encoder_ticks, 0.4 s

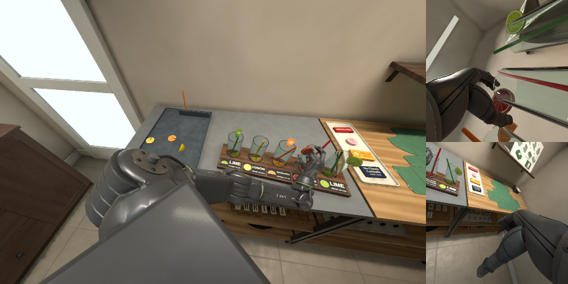R joints 35 121 -28 129 100 -48 28, 388 -391 1209, 0 0 -100, 100 0 0, 81, tips 13 -10 103, 18 89 104, 3 90 105, -11 90 102, -24 88 86. L joints 41 -3 -66 42 -87 -80 74, 656 80 1000, 67 74 2, -46 44 -77, 60, tips 12 -3 104, 20 -75 105, 5 -76 106, -8 -34 55, -18 -33 50. Torso joints 818. Base. Head 50 48. Camera 104 58 1487, 43 51 -74, 76 -64 0
2441,3428,1729,3516,3185,1501,2365,81,13,-10,103,18,89,104,3,90,105,-11,90,102,-24,88,86,2519,2016,1296,2521,1060,1133,2896,60,12,-3,104,20,-75,105,5,-76,106,-8,-34,55,-18,-33,50,818,0,0,2048,2615,2595

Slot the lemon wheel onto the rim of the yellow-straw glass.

2441,3429,1729,3516,3185,1501,2365,81,13,-10,103,18,89,104,3,90,105,-11,90,102,-24,88,86,2498,2043,1305,2656,1063,1128,2794,60,12,-2,104,20,-75,106,5,-76,106,-8,-34,55,-18,-33,50,818,0,0,2048,2615,2595
